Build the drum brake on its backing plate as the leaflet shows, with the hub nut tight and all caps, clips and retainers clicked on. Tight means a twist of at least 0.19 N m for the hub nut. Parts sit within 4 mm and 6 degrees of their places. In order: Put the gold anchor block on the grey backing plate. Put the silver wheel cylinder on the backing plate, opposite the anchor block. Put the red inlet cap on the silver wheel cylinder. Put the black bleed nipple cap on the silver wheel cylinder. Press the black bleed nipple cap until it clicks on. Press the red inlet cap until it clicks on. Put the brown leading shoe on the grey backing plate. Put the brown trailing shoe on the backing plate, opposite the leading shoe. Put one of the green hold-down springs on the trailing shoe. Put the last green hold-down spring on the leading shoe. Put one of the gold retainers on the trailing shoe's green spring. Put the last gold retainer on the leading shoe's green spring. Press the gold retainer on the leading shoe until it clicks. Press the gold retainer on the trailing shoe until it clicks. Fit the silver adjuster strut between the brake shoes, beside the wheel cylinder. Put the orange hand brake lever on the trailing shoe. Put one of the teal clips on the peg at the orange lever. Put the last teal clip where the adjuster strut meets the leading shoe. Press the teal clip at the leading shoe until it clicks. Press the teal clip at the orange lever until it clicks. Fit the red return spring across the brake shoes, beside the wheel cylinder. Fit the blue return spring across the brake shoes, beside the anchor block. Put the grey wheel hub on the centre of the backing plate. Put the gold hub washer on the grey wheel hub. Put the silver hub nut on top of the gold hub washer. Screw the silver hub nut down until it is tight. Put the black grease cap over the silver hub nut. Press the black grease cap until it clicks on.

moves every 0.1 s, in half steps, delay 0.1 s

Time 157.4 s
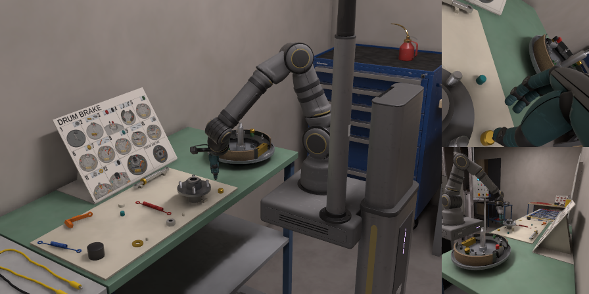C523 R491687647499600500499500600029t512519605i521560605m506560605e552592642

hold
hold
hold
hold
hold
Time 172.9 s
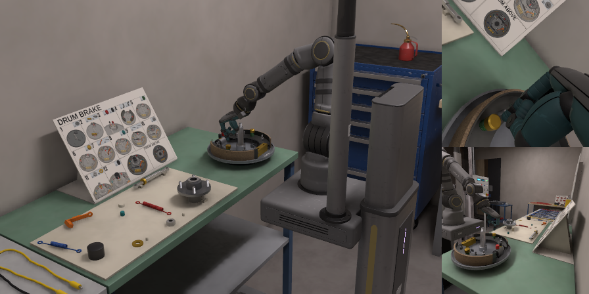C523 R501679705500600501415500553000t518537568i515539604m505537563e579591655

R519458568i500501500
R534442600
R545440622
R555460632e553544573
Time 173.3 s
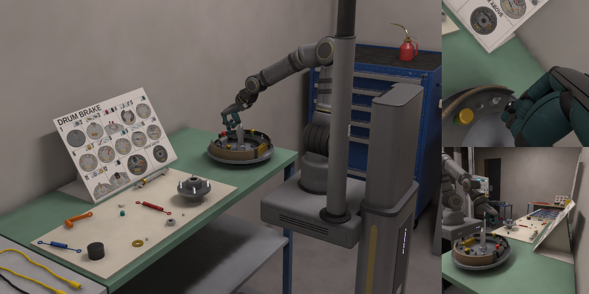C523 R504673714500600501415500553000t518537568i515538604m505537563e583593658

R563488638i500501501
R573520635
R579544626
R581556589i500501500
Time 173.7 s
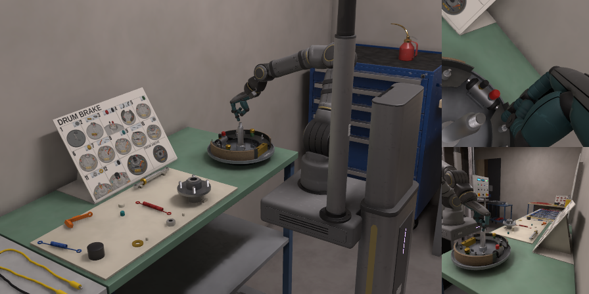C523 R513671734500600500415500553000t518537568i515539604m505537563e590600670

R576558553
R557544522
hold
hold
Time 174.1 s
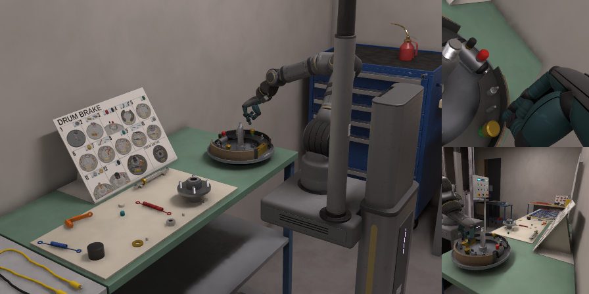C523 R524679743500600500415500553000t518537568i515540604m505537563e596607676

R503504500
hold
hold
R497508500
R497514500
